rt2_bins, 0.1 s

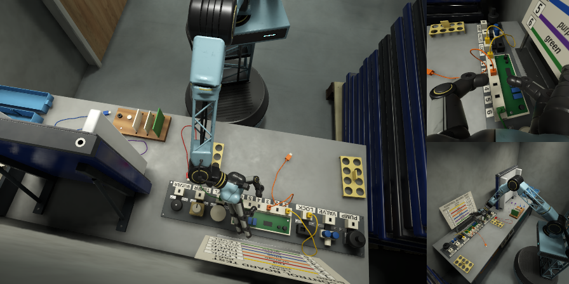R 873 -46 135, 45 70 -56, 84 -54 0, 34, tips 0 -30 158, 30 125 156, 0 28 160, -30 122 160. Base. Camera 993 -209 1140, -36 3 -93, 15 99 -3

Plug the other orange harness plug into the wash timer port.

0 129 130 132 122 131 106 198 128 128 128 128 128 128 128 128 128 128 128 128 128 128 128
